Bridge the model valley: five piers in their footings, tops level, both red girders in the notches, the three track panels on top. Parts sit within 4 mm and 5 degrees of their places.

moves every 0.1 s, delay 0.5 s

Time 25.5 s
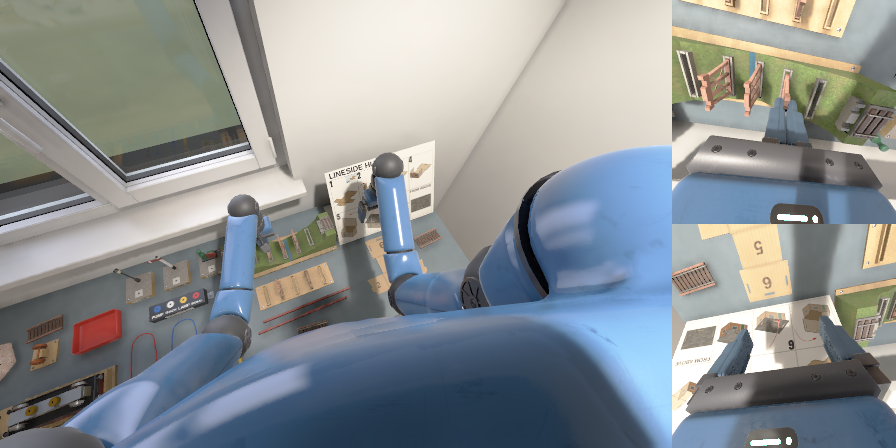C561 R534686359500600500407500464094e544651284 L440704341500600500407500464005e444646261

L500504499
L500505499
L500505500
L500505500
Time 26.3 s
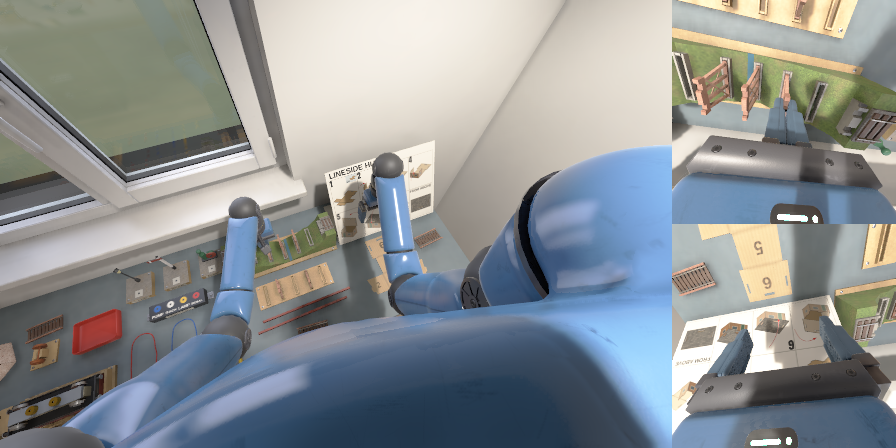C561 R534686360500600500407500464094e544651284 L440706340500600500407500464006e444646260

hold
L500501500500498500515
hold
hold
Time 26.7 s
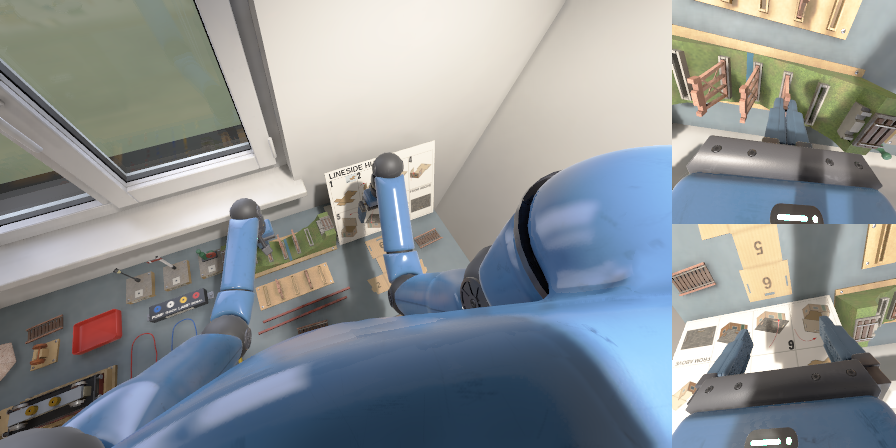C561 R534686360500600500407500464094e544651284 L439708340500600500407500462006e444646260

hold
hold
hold
hold
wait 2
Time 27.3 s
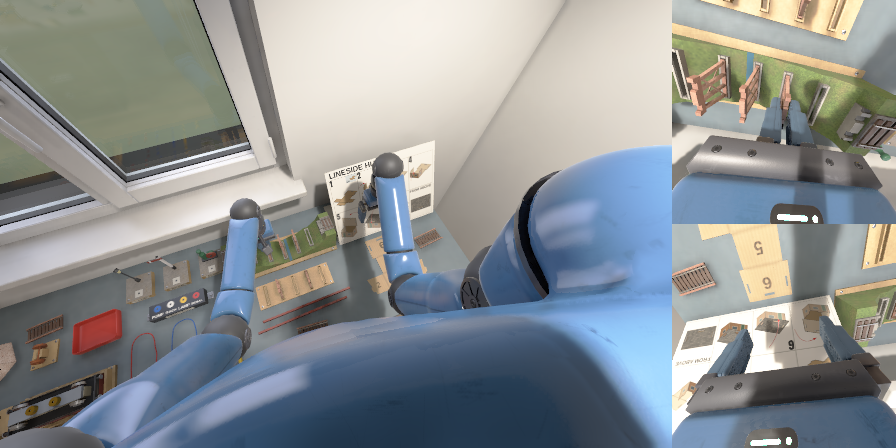C561 R534686360500600500407500464094e544651284 L439708340500600500408500461020e444646261

hold
L500488499
L502479496500501500504
L508487480
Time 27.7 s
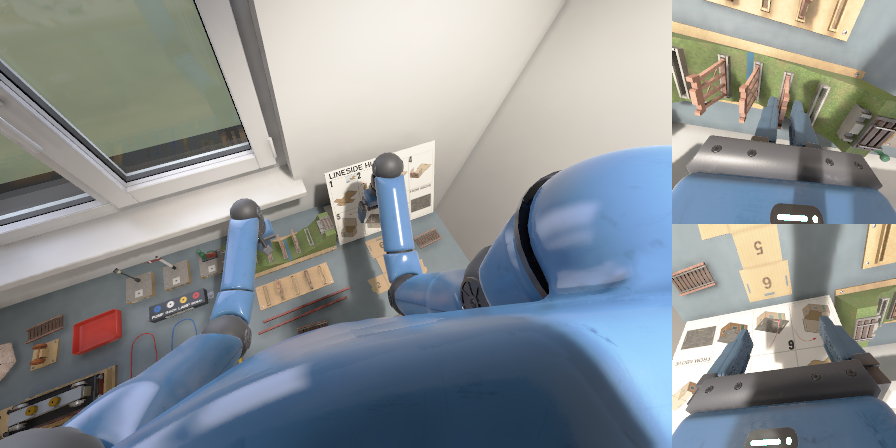C561 R534686359500600500407500464094e544651284 L439708340500600500408500460021e444646261

L514501463500501500500
L517510455500502500500
L517514455
L517515456499501500500
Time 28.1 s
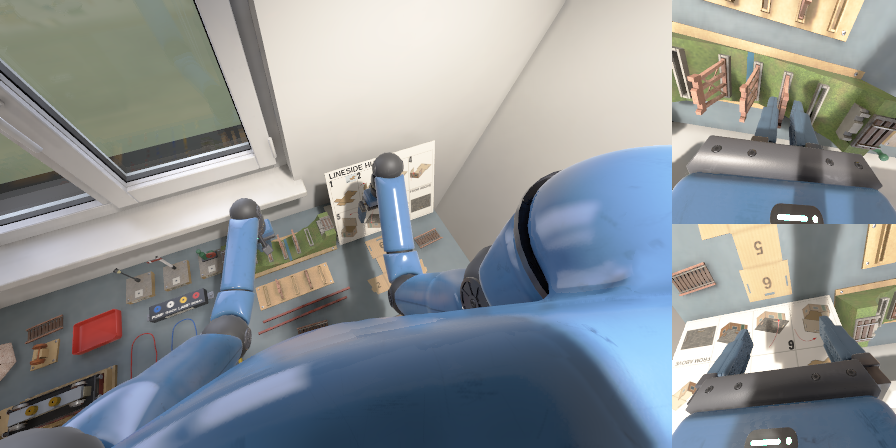C561 R534686359500600500407500464094e544651284 L439706340500600500408500460021e444646260

L516514460
L512511470
L507507481500501499500
L503504491
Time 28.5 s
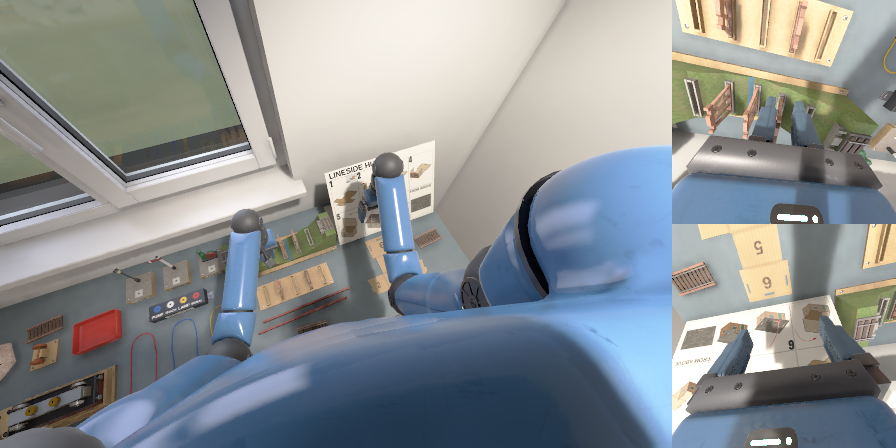C561 R534686359500600500407500464094e544651284 L445705327500600501407500462025e446651247

hold
hold
hold
hold
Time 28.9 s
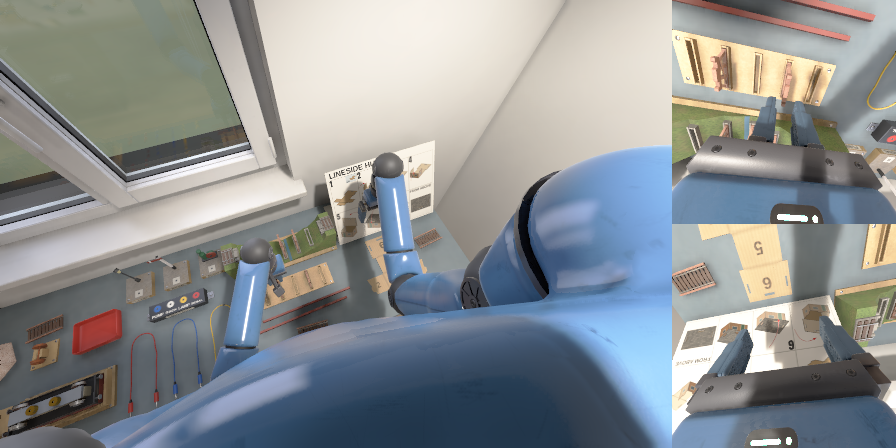C561 R534686360500600500407500464094e544651284 L451711310499600500407499463025e446653231

hold
L501508499500500500494
L501516500
L500516500
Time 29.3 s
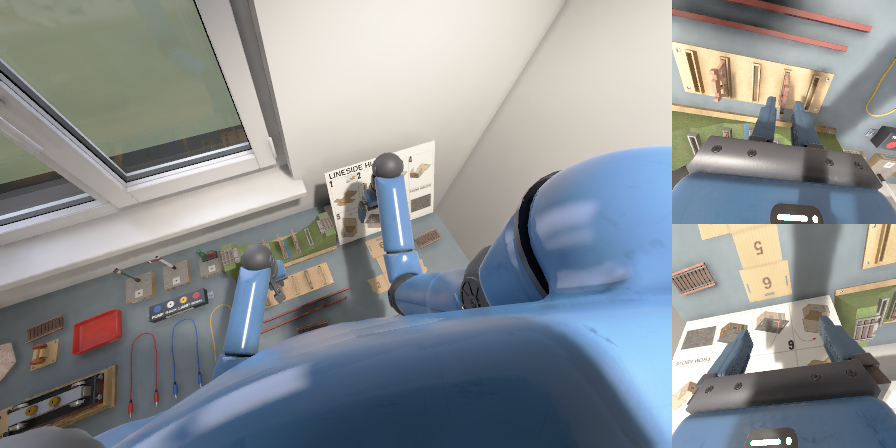C561 R534686360500600500407500464094e544651284 L452712308500600500407500464025e446653228

L500513500
L500507500
hold
hold
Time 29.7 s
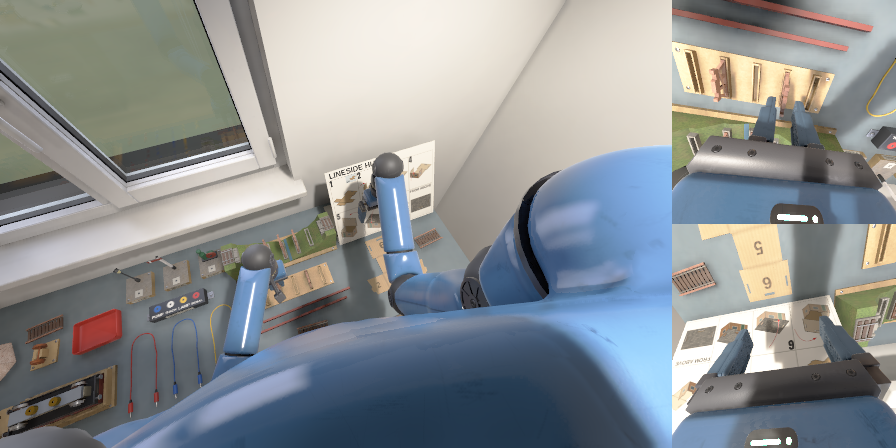C561 R534686360500600500407500464094e544651284 L452713308500600500407500464025e446653228

L500500500500500500482
hold
hold
hold
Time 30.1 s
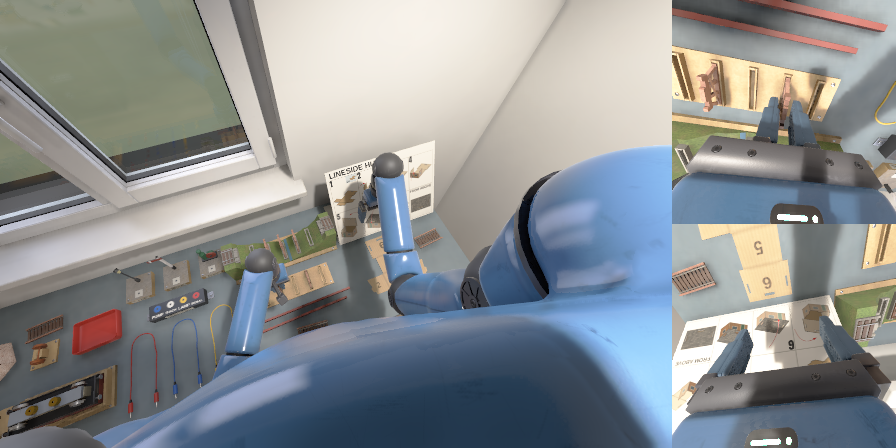C561 R534686359500600500407500464094e544651284 L452719308500600500407500464019e446653228

hold
hold
hold
L500490500
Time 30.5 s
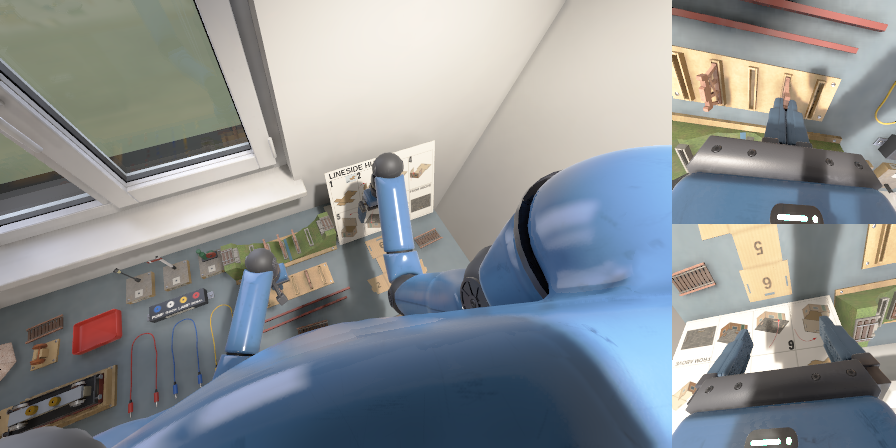C561 R534686360500600500407500464094e544651284 L452719308500600500407500464006e446653229

L500477500
L502464504
L505456509
L510455520
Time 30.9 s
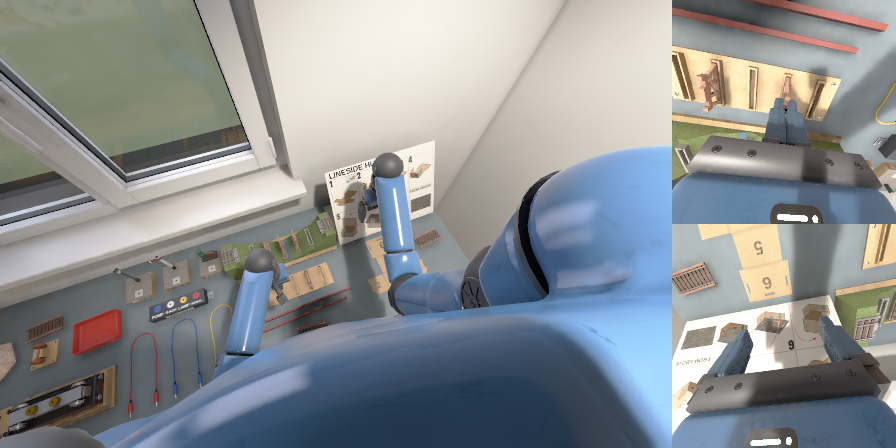C561 R534686360500600500407500464094e544651284 L452719308500600500407500464006e446653229

L515460529
L519470538
L522480544
L524488547
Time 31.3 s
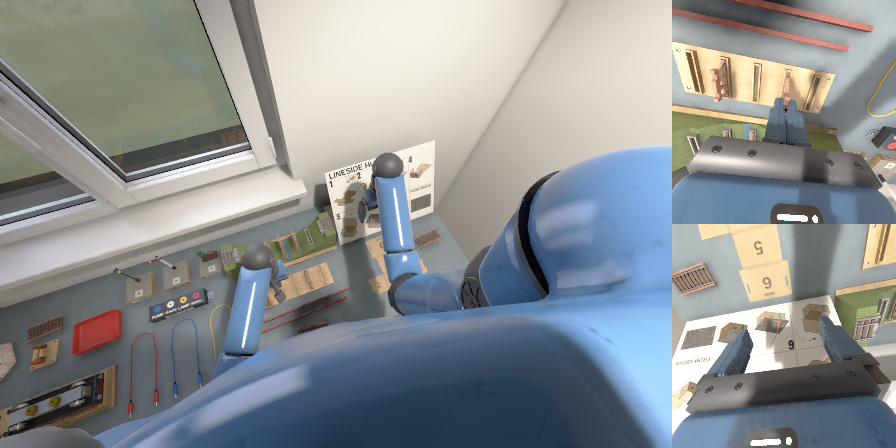C561 R534686360500600500407500464094e544651284 L452710309500600500407500464006e446653229

L524494547
L524501547
L523508546
L520520539
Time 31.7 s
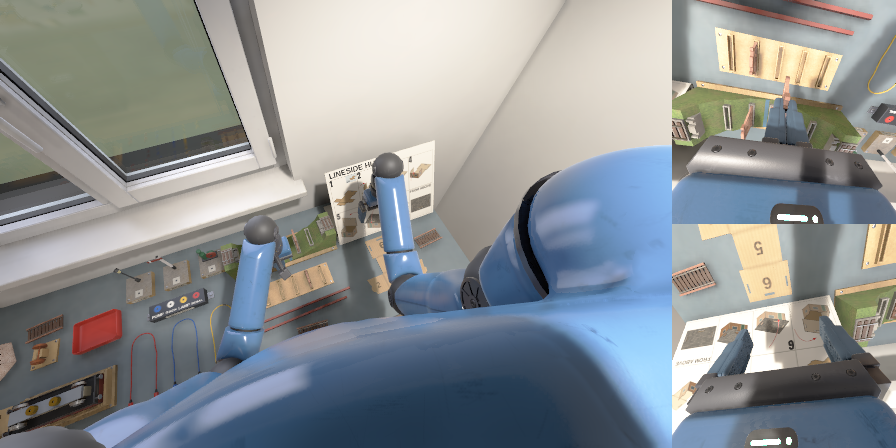C561 R534686360500600500407500464094e544651284 L458693321500600500407500464006e448651243

L515531530501500500500
L508531517
L503524506
L500514500
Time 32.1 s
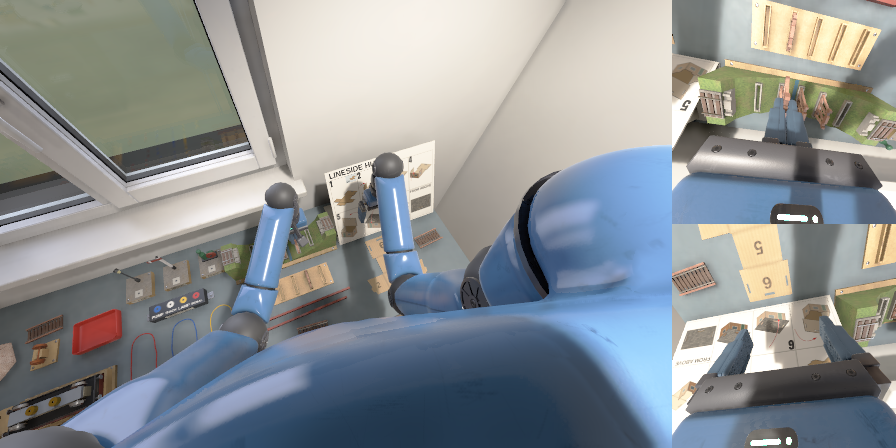C561 R534686359500600500407500464094e544651284 L469690341500600499407500464006e454644264

hold
hold
hold
hold
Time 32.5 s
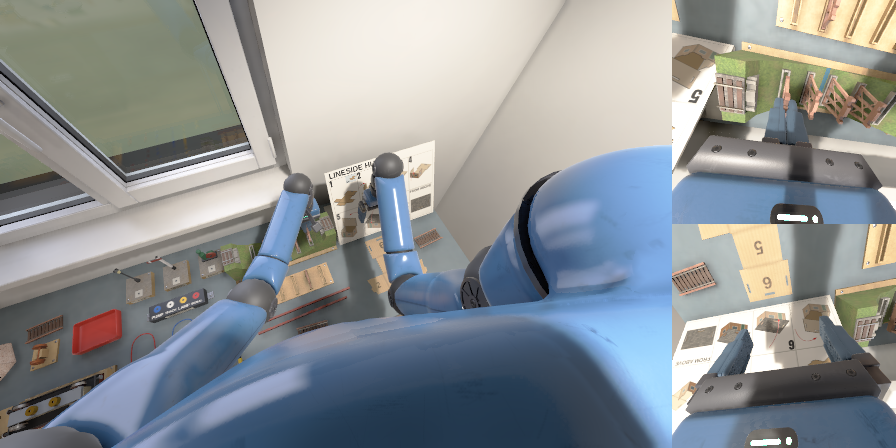C561 R534686359500600500407500464094e544651283 L476701354500600499407499464006e458635277

hold
hold
hold
hold
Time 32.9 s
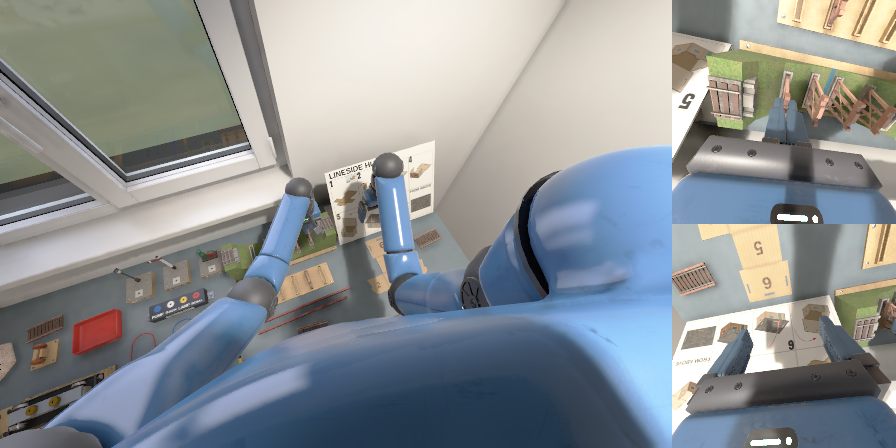C561 R534686360500600500407500464094e544651284 L476704355500600500407500464006e458635278

L500501499
L500503499
L500505500
L500505500
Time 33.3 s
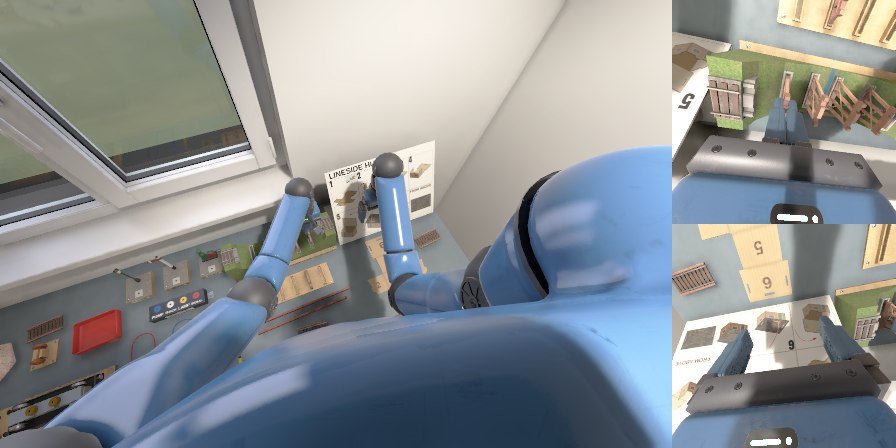C561 R534686359500600500407500464094e544651284 L476704355500600500407500464006e458635277

L500505500
L500505500
L500504500500499500500
L500503500500497500500
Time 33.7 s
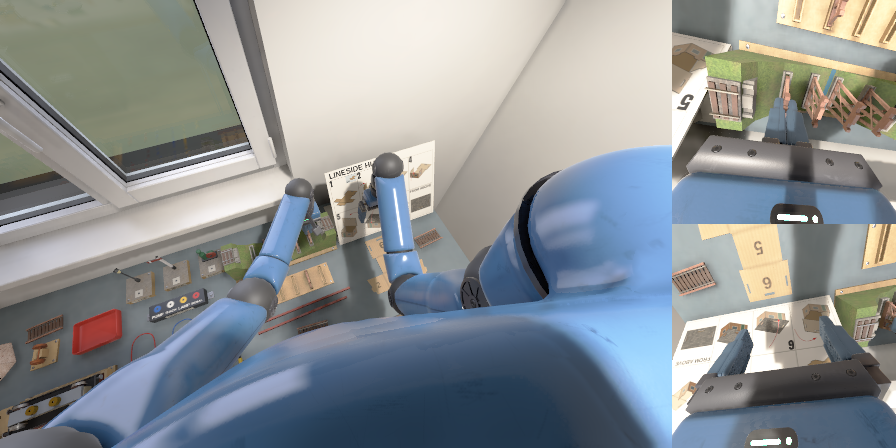C561 R534686360500600500407500464094e544651284 L476705355500600500407500464006e458635277

L500501500500496500500
hold
hold
hold
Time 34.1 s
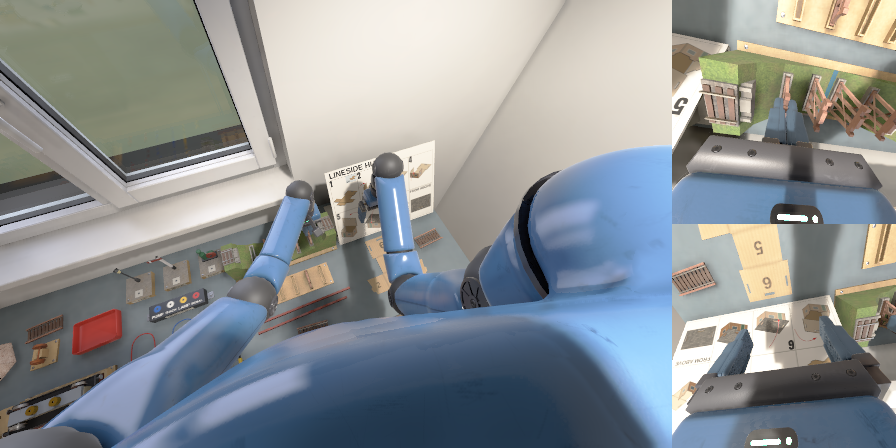C561 R534686359500600500407500464094e544651284 L476707355500600500407500464006e458635278

hold
L500501500500498500514
hold
hold
